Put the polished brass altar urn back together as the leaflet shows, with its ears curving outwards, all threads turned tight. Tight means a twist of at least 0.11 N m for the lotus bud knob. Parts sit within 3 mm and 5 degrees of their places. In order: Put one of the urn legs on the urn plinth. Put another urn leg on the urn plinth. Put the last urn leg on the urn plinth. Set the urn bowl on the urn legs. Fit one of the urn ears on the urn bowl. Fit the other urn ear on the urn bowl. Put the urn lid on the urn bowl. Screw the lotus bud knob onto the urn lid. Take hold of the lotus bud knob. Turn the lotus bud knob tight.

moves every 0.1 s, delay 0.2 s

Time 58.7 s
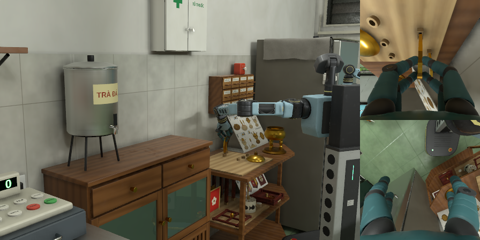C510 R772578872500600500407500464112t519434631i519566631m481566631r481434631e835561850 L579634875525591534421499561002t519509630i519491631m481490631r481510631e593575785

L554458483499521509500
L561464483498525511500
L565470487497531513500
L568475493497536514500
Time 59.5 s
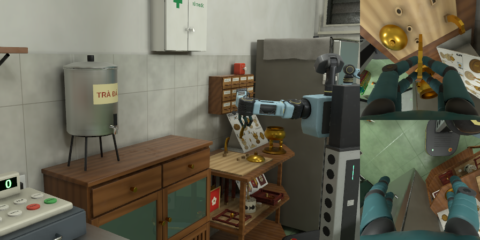C510 R772578872500600500407500464112t519434631i519566631m481566631r481434631e835561850 L614613870517597518471488595002t519509630i519491631m481490631r481510631e593570785

L566494517492552510500
L563495518491553508500
L559494519491553506500
L554494519490552504500e531484567
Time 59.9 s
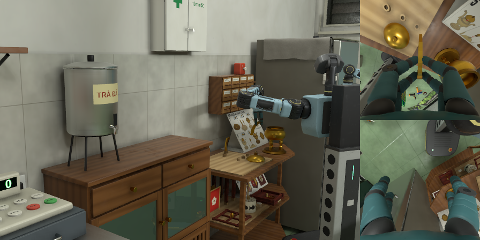C510 R773578872500600500407500464112t519434631i519566631m481566631r481434631e835561850 L635611875509600501527496596002t519509630i519491631m481490631r481510631e596563806

L548493520489552502500e535486562
L542492520488552500500
L535491520487552498500
L529490520486551496500e542493547
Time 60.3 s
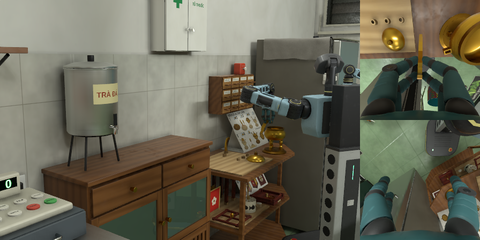C510 R773579872500600500407500464112t519434631i519566631m481566631r481434631e835561850 L651609881501599485575509566002t519509630i519491631m481490631r481510631e606559826

L522490520485550494500e545484539
L517490519484549493500e548477532
L513493518485546491500e548479528
L510497516486541491500e544486524
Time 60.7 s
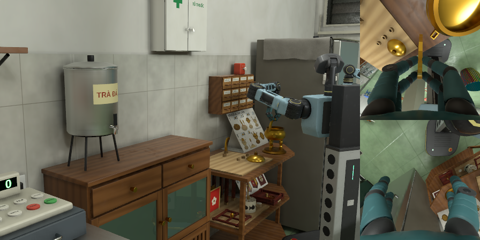C510 R773579873500600500407500464112t519434631i519566631m481566631r481434631e835561850 L659606887494595470598511514002t519509630i519491631m481490631r481510631e620555840

L507505512489532492500e534494518
L504512508493522495500e523501513
L502513504496512497500e512504507
Lt500487494i500523487m500523487
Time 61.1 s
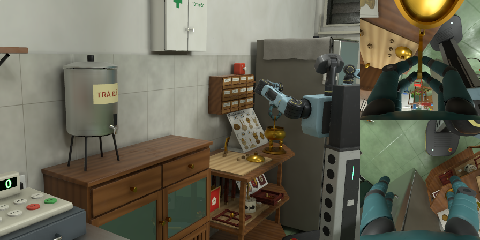C510 R773579873500600500407500464112t519434631i519566631m481566631r481434631e835561850 L662607892488591460597501475002t519509630i519491631m481489631r481510631e632552846

hold
hold
L499499499501500500500
hold
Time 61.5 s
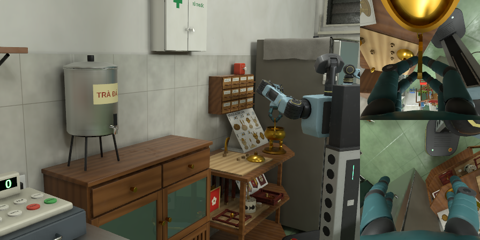C510 R773579873500600500407500464112t519434631i519566631m481566631r481434631e835561850 L662609892487590459596500471002t519509630i519491631m481490631r481510631e633553847

L499499499
L499501499
L498503499
L498506498
L498507498
L499507498
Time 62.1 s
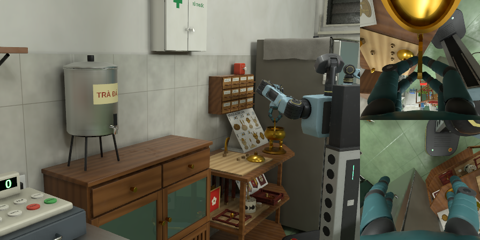C510 R773579873500600500407500464112t519434631i519566631m481566631r481434631e835561850 L662610892487590459596500471002t519509630i519491631m481490631r481510631e633553847

L499507499501501500500
L500507499
L500507499
L500507499
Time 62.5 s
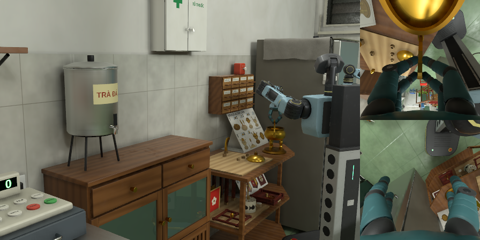C510 R773579872500600500407500464112t519434631i519566631m481566631r481434631e835561850 L661613892487590459595500470002t519509630i519491631m481490631r481510631e632554847

L499507499
L499507499
L499506499
hold
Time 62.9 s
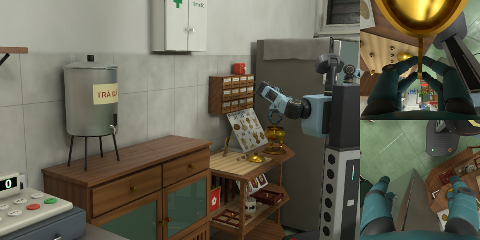C510 R773579873500600500407500464112t519434631i519566631m481566631r481434631e835561850 L661615892487591460595500470002t519509630i519491631m481490631r481510631e632555848

hold
L500500499
hold
hold
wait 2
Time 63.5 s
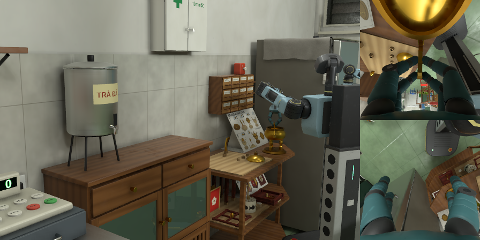C510 R773579872500600500407500464112t519434631i519566631m481566631r481434631e835561850 L661616892487591460595500470002t519509630i519491631m481490631r481510631e632555848

L499500499
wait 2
Lt500493497i500514494m500514494r500486494
Lt500499500i500501500m500501500r500499500
Lt500502500i500498500m500498500r500502500
hold
L499500498
hold
Lt500510500i500490500m500490500r500510500
Lt500513501m500488500r500513500
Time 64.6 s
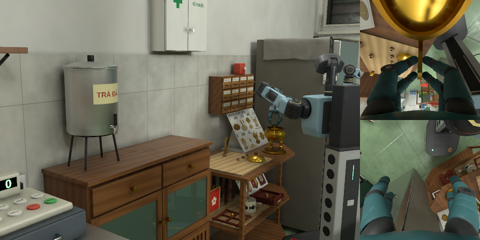C510 R773579873500600500407500464112t519434631i519566631m481566631r481434631e835561850 L661616892487591460595500470007t519512630i519489631m481487631r481512631e632555848

Lt500509501i500491500m500491500r500510500
Lm500497500r500504500
L500494499
L500481499t500499500i500499500
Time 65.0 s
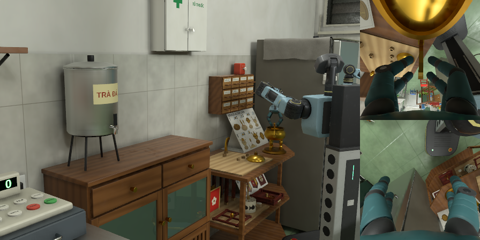C510 R773579873500600500407500464112t519434631i519566631m481566631r481434631e835561850 L661616892487591460595500470027t519523631i519479631m481477631r481523631e632555848

L496470497502495501500
L488464493508484502500
L478468488513473504500e472475470
L470477485517463504500e462476460
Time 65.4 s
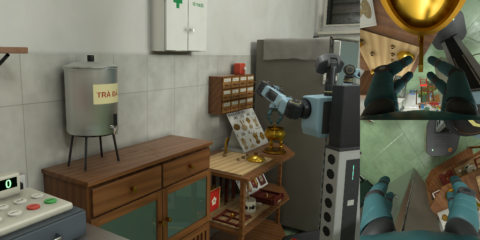C510 R773579873500600500407500464112t519434631i519566631m481566631r481434631e835561850 L660609892488592462597502475027t519522631i519478631m481478631r481523631e630552845

L466486483518457503500
L465493483518453501500
L464498483518452499500
L462504484516452497500
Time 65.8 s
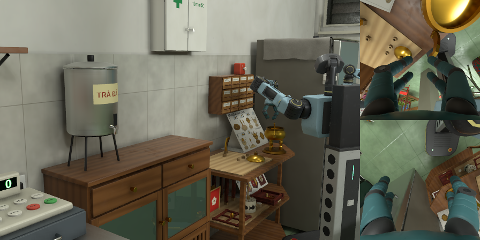C510 R773578872500600500407500464112t519434631i519566631m481566631r481434631e835561850 L651604888498597477598506518027t519522631i519478631m481478631r481523631e617545832

L459510485515451495500e462508445
L456516486513451492500e465515445
L453523487512451490500e468521444
L450529489511452487500e470532446
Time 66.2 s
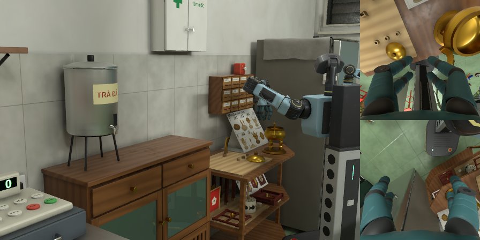C510 R773578872500600500407500464112t519434631i519566631m481566631r481434631e835561850 L640606884508600494579497561027t519522631i519478631m481478631r481523631e607546819

L447535490510453485500e473542448
L445540492508454484500e478546451
L443543494507455482500e484547455
L442544495505456480500
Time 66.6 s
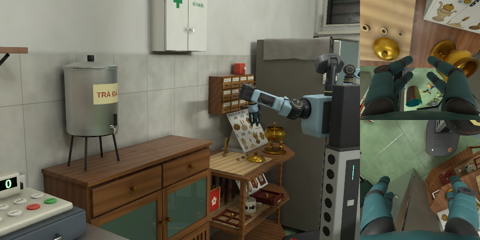C510 R773578872500600500407500464112t519434631i519566631m481566631r481434631e835561851 L623616882522596516530478593027t519522631i519478631m481478631r481523631e595559798

L440541497504457478500
L438537499503457476500
L437530503502457474500
L435522506501458472500
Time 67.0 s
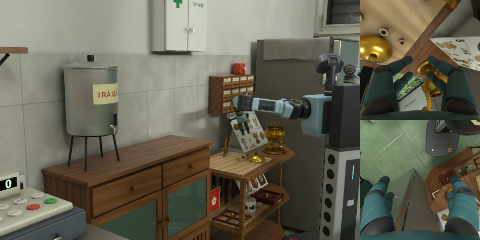C510 R772578872500600500407500464112t519434631i519566631m481566631r481434631e835561851 L607628881531590531485472595027t519522631i519478631m481478631r481523631e593568789

L437515511501461471500
L442510515500465471500
L454509518500471475500
L472512520500479481500
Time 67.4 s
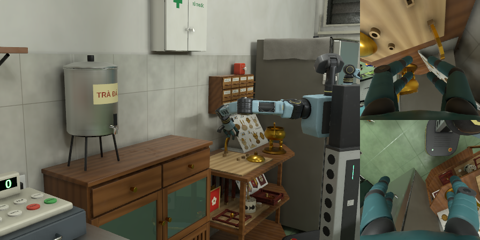C510 R772578872500600500407500464112t519434631i519566631m481566631r481434631e835561851 L585636884541577549435487575027t519522631i519478631m481478631r481523631e592574790

L488512518501487489500
hold
L501503507
hold
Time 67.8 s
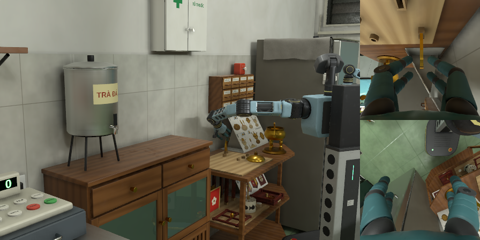C510 R772578872500600500407500464112t519434631i519566631m481566631r481434631e835561851 L578639890544570557421500561027t519522631i519478631m481478631r481523631e593577797

hold
L501499500500500500500
hold
L503502502
L507509508
L511515513500499499500t500495500i500505500m500505500r500495500
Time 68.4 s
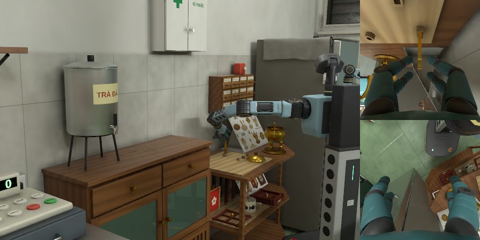C510 R772578872500600500407500464112t519434631i519566631m481566631r481434631e835561851 L578639891543570557420500560027t519522631i519478631m481478631r481523631e593577798

L513519516
L512517514t500495500i500505500m500505500r500495500
Lt500495500i500505500m500505500r500495500
Lt500495500i500505500m500505500r500495500
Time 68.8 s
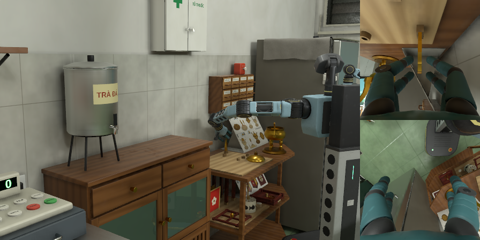C510 R772578872500600500407500464112t519434631i519566631m481566631r481434631e835561851 L581644895544569557420501560019t519518631i519482631m481481631r481519631e594579802

Lt500495500i500505500m500505500r500495500
Lt500495500i500505500m500505500r500495500
Lt500495500i500505500m500505500r500495500
Lt500494500i500505500m500505500r500495500
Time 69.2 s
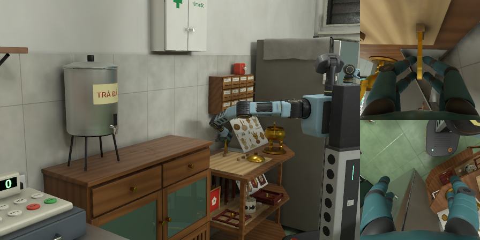C510 R772578872500600500407500464112t519434631i519566631m481566631r481434631e835561851 L582646897543569558420501560008t519512631i519487631m481487631r481513631e594580803

Lt500497498i500504498m500504498r500496498
Lt500492496i500513494m500513494r500487494
L501497499t500486492i500522488m500522488r500479489
L501489499t500485492i500524486m500524487r500477487
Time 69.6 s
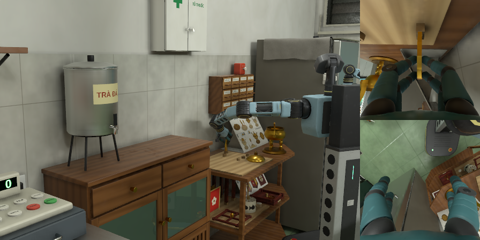C510 R772578872500600500407500464112t519434631i519566631m481566631r481434631e835561851 L582646897543569558420501560004t519509632i519489632m481488632r481511632e594580803

L500483499i500523487e498490497
L500481499r500478488
L501483499
L501488499
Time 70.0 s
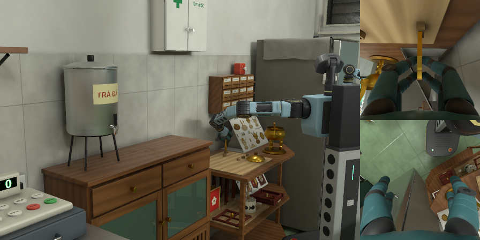C510 R772578872500600500407500464112t519434631i519566631m481566631r481434631e835561850 L582643897543569558420501560002t519508630i519490631m481490631r481510630e594578802

L500489494
L498486482500498500500
L497479467500496501500
L499471453500494501500
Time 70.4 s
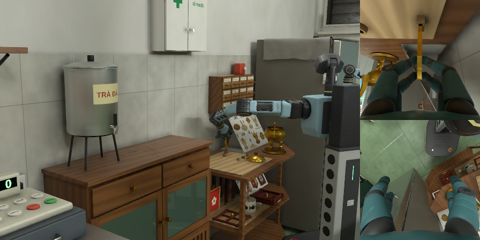C510 R772578872500600500407500464112t519434631i519566631m481566631r481434631e835561850 L582639896543569558420501560002t519508630i519490631m481490631r481510631e593576799

L505463446499493500500
L515456446499492500500
L527452457499492499500
L541451475500492500500
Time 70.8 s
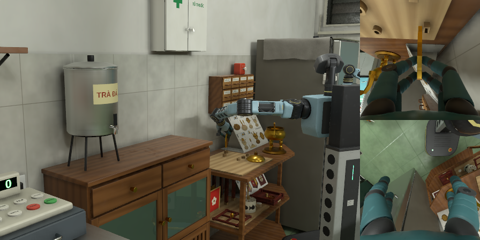C510 R772578872500600500407500464112t519434631i519566631m481566631r481434631e835561850 L582631882538570560416500554002t519508630i519490631m481490631r481510631e593576779

L552455495500493500500
L559461514500495500500
L561468528
L561474537500499499500
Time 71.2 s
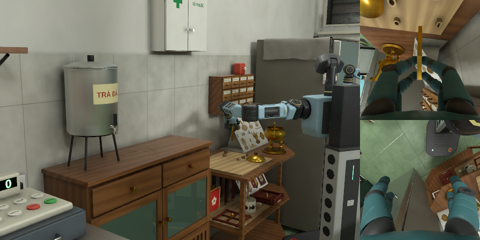C510 R772578872500600500407500464112t519434631i519566631m481566631r481434631e835561850 L594616875533570563411500546002t519508630i519490631m481490631r481510631e596579767

L560479542
L559482546e492474546
L559484548e495469553
L558485549501499500500e499468557
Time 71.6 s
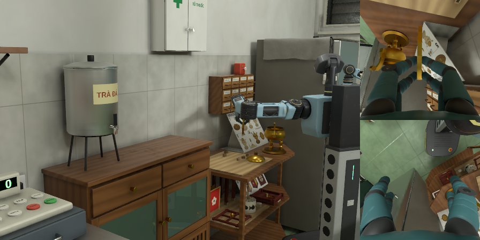C510 R772578872500600500407500464112t519434631i519566631m481566631r481434631e835561850 L610609884532571563410500544002t519508630i519490631m481490631r481510631e594575773

L558486549e504468560
L558487549e509470562
L558487549e514471562
L558488549501499499500e520472563
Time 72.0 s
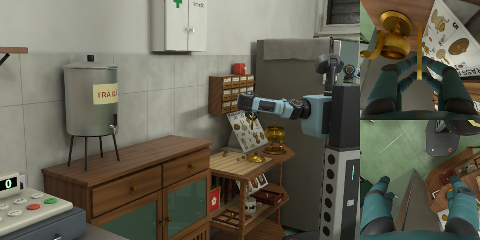C510 R772578872500600500407500464112t519434631i519566631m481566631r481434631e835561850 L628604900531571563410501544002t519508630i519490631m481490631r481510631e593566790

L559489549501498499500
L559491549501497500500
L560495548501496500500
L560499548501495500500
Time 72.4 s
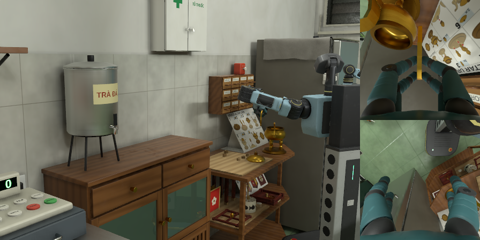C510 R773578872500600500407500464112t519434631i519566631m481566631r481434631e835561851 L648601918531571564409501542002t519508630i519490631m481490631r481510631e601555815

L558507544501493500500
L553517539502491499500
L543525530502490499500e543495540
L529528519
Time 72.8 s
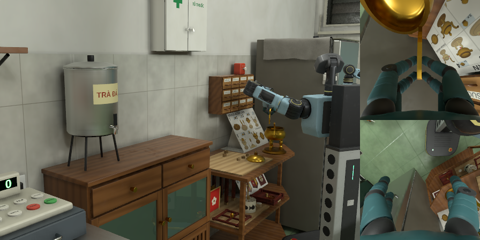C510 R773579873500600500407500464112t519434631i519566631m481566631r481434631e835561851 L667601933527571565407501537002t519508630i519490631m481490631r481510630e615551833

L516525509502495500500
L506516503
hold
hold
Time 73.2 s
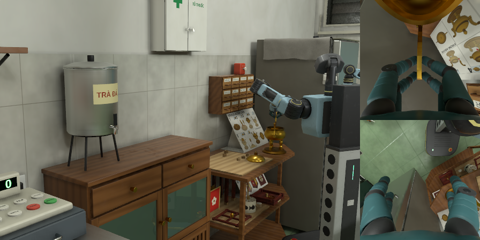C510 R773579873500600500407500464112t519434631i519566631m481566631r481434631e835561850 L676609939523570568405501530002t519508630i519490631m481490631r481510630e622551840

hold
hold
L500500499t500487494i500523487
L500501499500502500500
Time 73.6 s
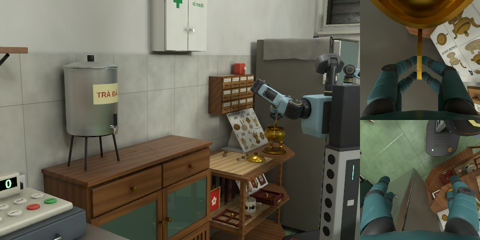C510 R773579873500600500407500464112t519434631i519566631m481566631r481434631e835561851 L676611939522569569404501529002t519508630i519490631m481490631r481510630e623551840

L500503499500504500500
L499505499
L499506499
L499507499
L500507498
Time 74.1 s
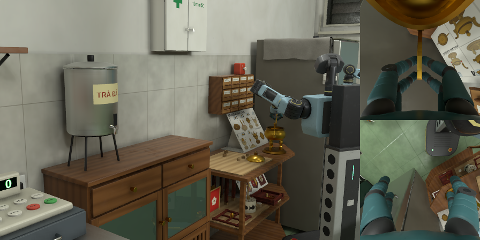C510 R773579873500600500407500464112t519434631i519566631m481566631r481434631e835561851 L677612940524569568405501532002t519508630i519490631m481490631r481510631e623553841

L500507498
L500507498
L499507498
L499507498
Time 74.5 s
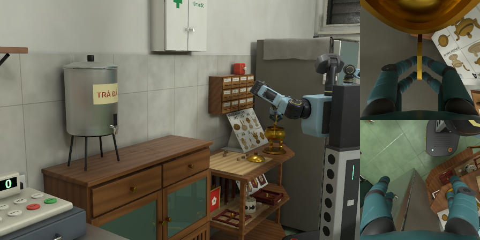C510 R773579873500600500407500464112t519434631i519566631m481566631r481434631e835561851 L677615940524569568405501533002t519508630i519490631m481490631r481510631e623554841

L499506498
L500506499
L500504499
hold
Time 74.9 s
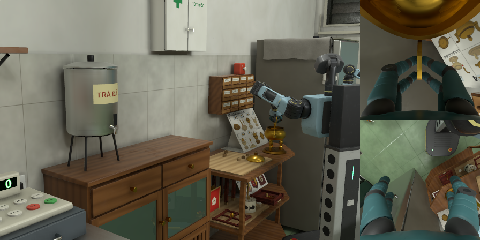C510 R773579873500600500407500464112t519434631i519566631m481566631r481434631e835561851 L676617940524569568405501533002t519508630i519490631m481490631r481510631e623554842

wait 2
L499500498t500493497i500512494m500513494r500489495
Lt500499500i500501500m500499500r500501500
Lt500502500i500498500m500498500r500502500
Lt500502500i500498500m500498500r500502500
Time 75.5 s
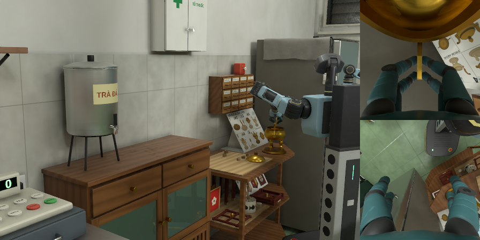C510 R773579872500600500407500464112t519434631i519566631m481566631r481434631e835561851 L676618940524569568405501533004t519510631i519489631m481488631r481511631e623555842

Lm500499500
hold
Lt500510500i500491500m500491500r500509500
hold
Lt500509500i500492500
hold
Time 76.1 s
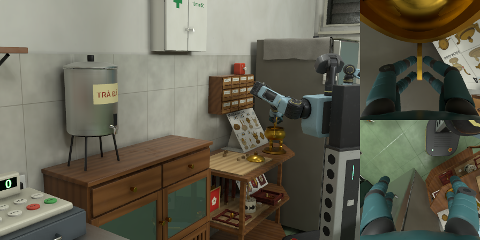C510 R773579873500600500407500464112t519434631i519566631m481566631r481434631e835561851 L676618940524569568405501533019t519518631i519482631m481482631r481518631e623555842

hold
Li500499500r500501500
L498495494
L495486486
L489477474498500500500t500505500i500495500m500495500r500505500e485482479
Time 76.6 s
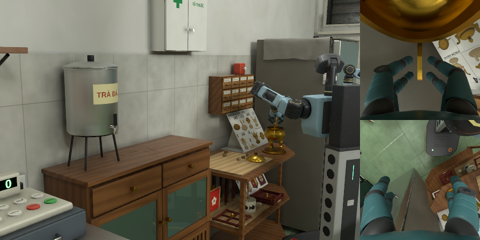C510 R773579873500600500407500464112t519434631i519566631m481566631r481434631e835561851 L676618939524569568405501533027t519522631i519478631m481478631r481522631e623555842

L481470463496500501500
L473471455492500503500
L465475450488501505500
L459482448484501506500i500499500r500501500
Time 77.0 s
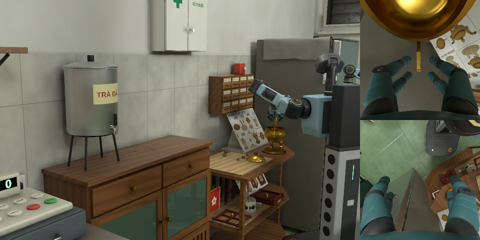C510 R773579872500600500407500464112t519434631i519566631m481566631r481434631e835561851 L671611930523571566405501532036t519527631i519474631m481474631r481526631e616549834

L455489448482502506500
L454496448481502506500
L452503449482502506500
L453510448482501507500e482504466
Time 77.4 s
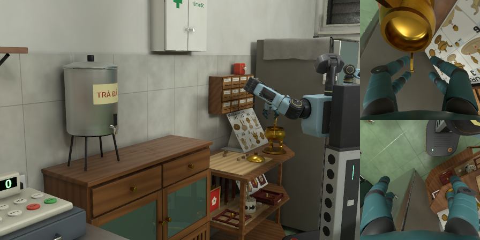C510 R773579872500600500407500464112t519434631i519566631m481566631r481434631e835561851 L658606914519583553406500533037t519527631i519473631m481473631r481527631e608547821

L455516448482501507500
L459521447483501506500
L464526445483501506500
L468531445484501506500e484520471
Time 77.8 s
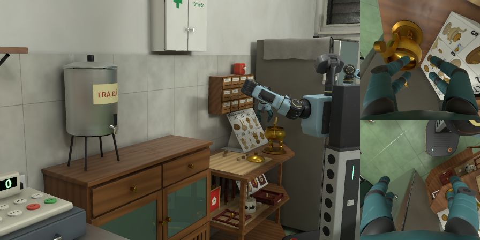C510 R773578872500600500407500464112t519434631i519566631m481566631r481434631e835561851 L645610900514591539406499534037t519527631i519473631m481473631r481527631e603549812

L472535444485501506500e485524472
L476538444485501505500e485530473
L479540444486501505500e487530472
L481542445486501505500e489533473
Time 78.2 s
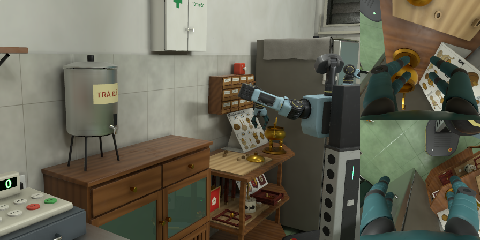C510 R773578872500600500407500464112t519434631i519566631m481566631r481434631e835561851 L634621881508597523407499536037t519527631i519473631m481473631r481527631e596557800

L482543446486500505500
L484543449487500504500
L486542454488500504500e496525479
L489539462491501503500
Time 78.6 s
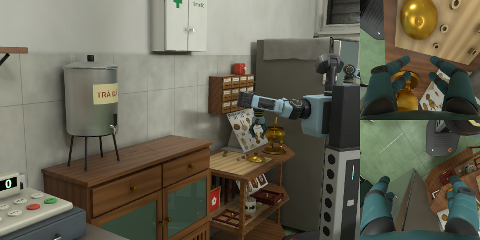C510 R773578872500600500407500464112t519434631i519566631m481566631r481434631e835561851 L628634864503600509407500536037t519527631i519473631m481473631r481527631e593566791

L493535473493501503500
L496526484
L498516492498500501500
hold
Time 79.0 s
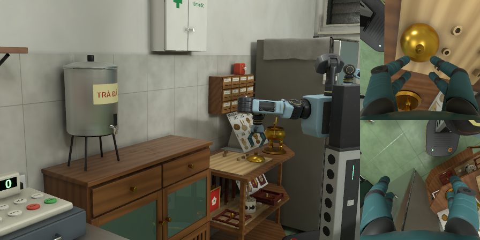C510 R772578872500600500407500464112t519434631i519566631m481566631r481434631e835561851 L625646854500600501407500537037t519527631i519473631m481473631r481527631e593572787

hold
hold
hold
L501508500
L501516500t500494500i500506500m500506500r500494500
